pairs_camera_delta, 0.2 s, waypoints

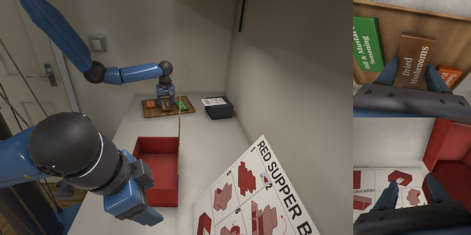R -54 169 392, 36 62 70, -31 -62 72, 64. L -63 -75 1097, -3 74 67, -98 10 -16, 60. Base. Camera 518, -1 -86 -51

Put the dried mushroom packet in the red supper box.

R: position x=+0 y=+0 z=+0 | L: position x=+0 y=+0 z=+1 rotation rx=+0.0 ry=+0.2 rz=-0.3 grip=-2 | base forward=+0 left=+0 turn_left=+0.0
